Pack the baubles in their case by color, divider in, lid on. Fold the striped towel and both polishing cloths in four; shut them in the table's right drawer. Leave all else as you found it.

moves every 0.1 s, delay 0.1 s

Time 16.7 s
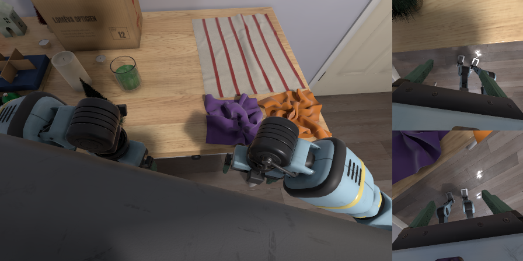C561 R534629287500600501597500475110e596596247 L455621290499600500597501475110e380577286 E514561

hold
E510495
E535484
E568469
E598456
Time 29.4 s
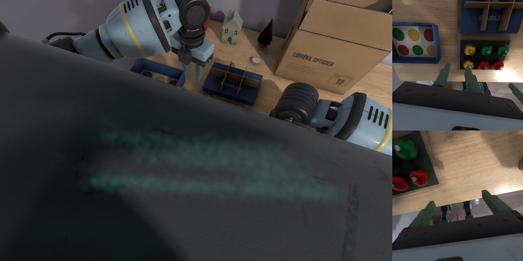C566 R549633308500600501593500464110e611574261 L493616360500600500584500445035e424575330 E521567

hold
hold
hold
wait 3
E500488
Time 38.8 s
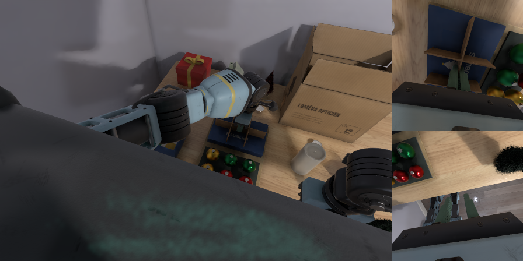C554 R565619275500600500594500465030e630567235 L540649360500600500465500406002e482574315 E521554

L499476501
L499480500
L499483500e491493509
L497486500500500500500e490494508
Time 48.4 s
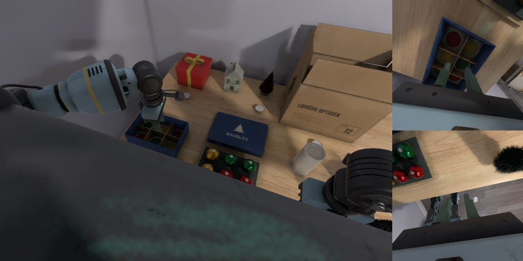C554 R565619276500600500594500465030e630566235 L465638356500600500485500401035e400578315 E521555

Le505520491
Le507519491
Le508519490
L500500500e507515492
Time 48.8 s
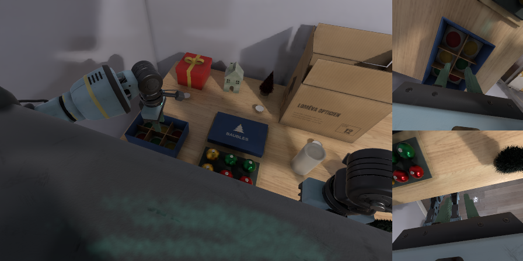C554 R565619275500600500594500465030e630566235 L465638355500600500485500401035e402586311 E521555

Le504509495
hold
hold
L519500491500494500505
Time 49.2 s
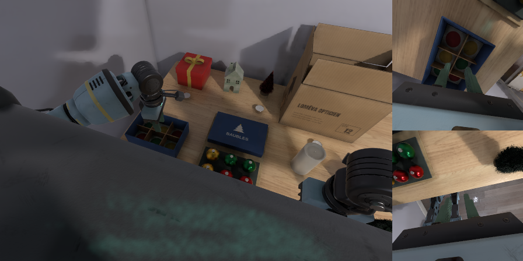C554 R565619275500600500594500465030e630566235 L464638356500600500485500401035e403589310 E521554

L537500482500487500510
L543500479500485500500
L540500481500485500505
L538500482499485500500
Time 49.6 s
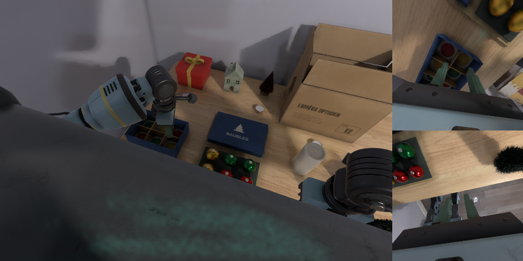C554 R565619275500600500594500465030e630566235 L479638349500600500502500400050e415595310 E521554

L535500484499485500505
L533500485500485500500e525504504
L532500486500485500505e523501505
L530499488500485500500e523501504
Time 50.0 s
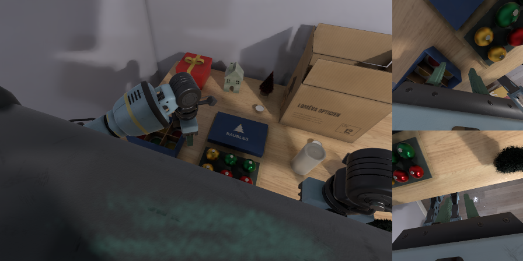C554 R565619275500600500594500465030e630567235 L494638341500600500525500403060e427597311 E521554

L529500488500486500500e522498505
L527503489500491500500e520498503
L525507490
L523512491
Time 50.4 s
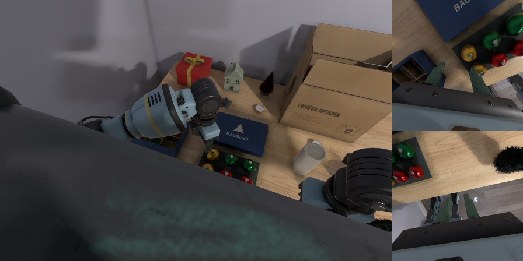C554 R565619276500600500594500465030e630566235 L506639337499600500541500409060e436598312 E521554

L519515493
L511510496
hold
L500500500
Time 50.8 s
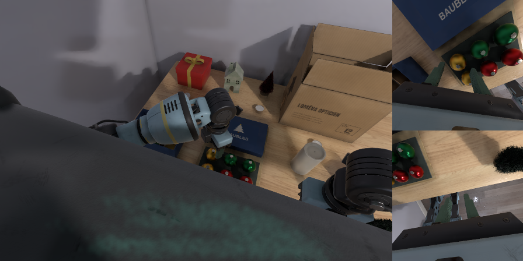C554 R565619276500600500594500465030e630566235 L513644334500600500541500409060e441599311 E521554

hold
L500501500
L500506500
L500512500
L501514499
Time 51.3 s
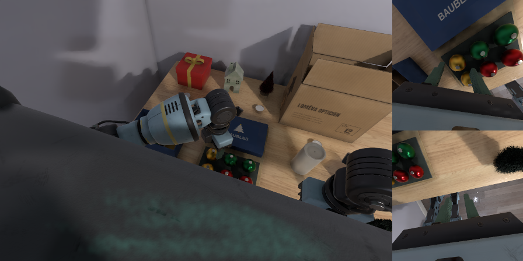C554 R565619276500600500594500465030e630566235 L513645334500600500541500409060e441600310 E521554

L501514499
L501514500
L501513500
L500508500
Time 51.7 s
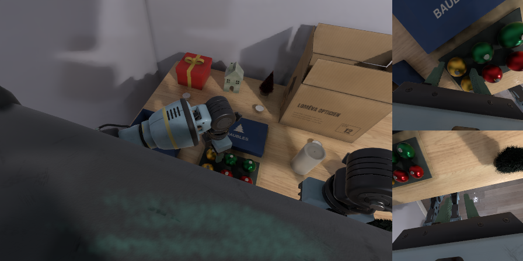C554 R565619276500600500594500465030e630566235 L513652334500600500541500409060e441601309 E521554

hold
hold
L500500500500500500497
L500500500500500500496
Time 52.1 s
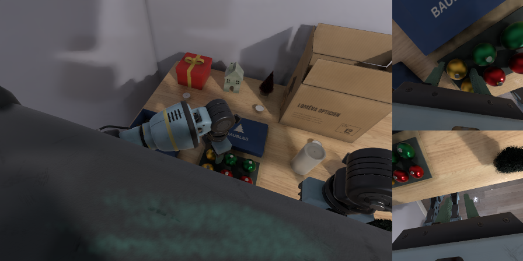C554 R565619276500600500594500465030e630566235 L513653334500600500541500409059e441601309 E521554

L500500500500500500497
hold
L500500500500500500497
hold
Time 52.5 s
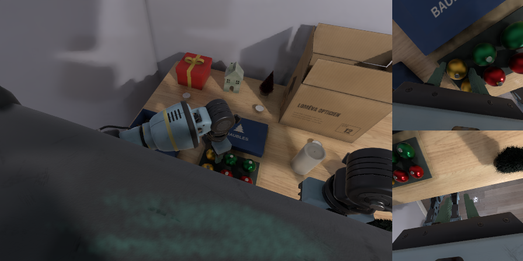C554 R565619276500600500594500465030e630566235 L513653334500600500541500409051e441601309 E521554

L500500500500500500497
hold
L500500499500500500497
hold
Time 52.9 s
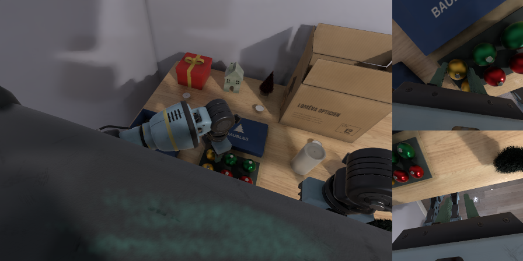C554 R565619276500600500594500465030e630566235 L513653334500600500541500409048e441601309 E521554

L500500500
hold
hold
L500491500
L500483500
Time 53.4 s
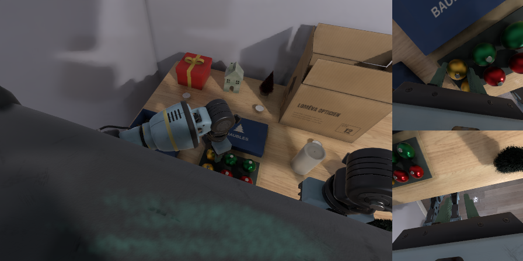C554 R565619276500600500594500465030e630567235 L513651334500600500541500409047e441601309 E521554

L500480501
L500481500
L500482500
L499482500
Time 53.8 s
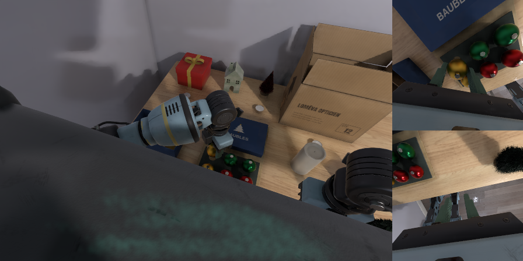C554 R565619276500600500594500465030e630566235 L513643334500600500541500409047e441599311 E521554

L495481503
L490482507e489489512
L484485510e482484515
L479488513
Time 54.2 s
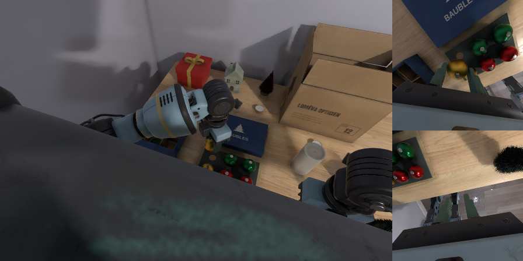C554 R565619275500600500594500465030e630567235 L509635336500600500541500409047e437594315 E521555

L476492515
L473498516
L469500519
L465500521
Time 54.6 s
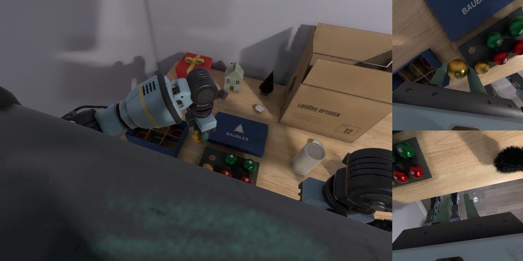C554 R565619275500600500594500465030e630567235 L497633344500600500541500409047e427592317 E521554

L463500523
L462500524
L463500523
L464500522
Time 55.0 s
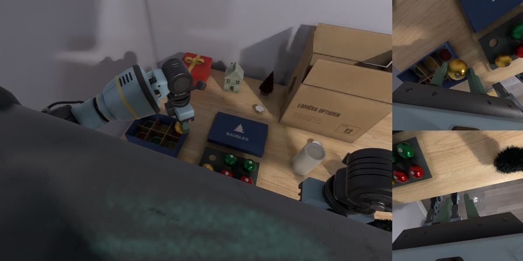C554 R565619275500600500594500465030e630566235 L481633354500600500541500409047e415588316 E521554

L468500519
L472500517
L476503515
L479506512
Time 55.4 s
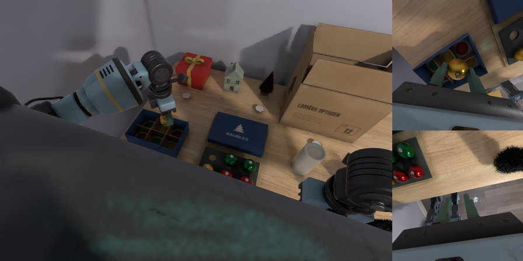C554 R565619275500600500594500465030e630566235 L469634362500600500541500409047e408585316 E521554

L483509510
L486511509
L492507506
L497502502
